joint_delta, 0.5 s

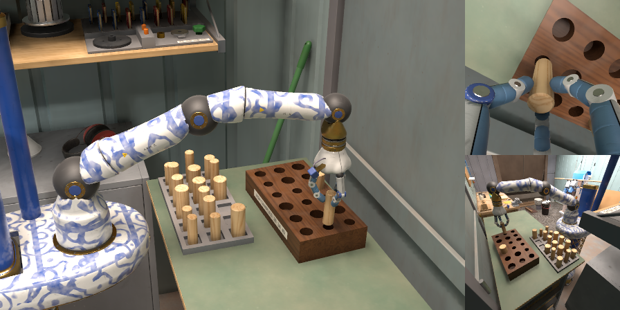R joints 12 57 -12 38 10 84 -109, 669 -177 160, 2 -1 -100, 2 100 -1, 22, tips 0 -20 146, 16 9 146, -17 9 146. Torso joints 590. Base. Camera -35 -1300 989, 32 82 -48, 93 -36 0

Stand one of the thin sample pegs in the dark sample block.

R492472501594498416493485t500510495i487493493m512493494 B500500500
